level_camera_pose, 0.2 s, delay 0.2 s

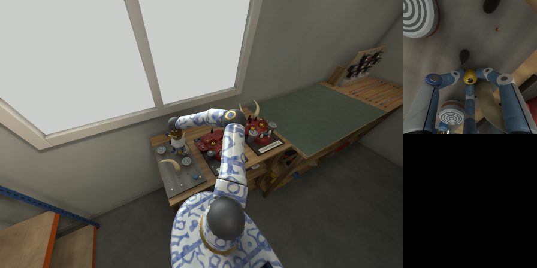R -143 733 538, 0 100 1, 90 0 44, 25, tips 0 -20 147, 18 10 147, -18 10 147. Base. Camera 1612, 0 72 69, 100 0 0
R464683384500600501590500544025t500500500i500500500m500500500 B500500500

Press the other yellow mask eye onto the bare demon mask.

R464682384500600501590500544008t500508496i489494494m511494494
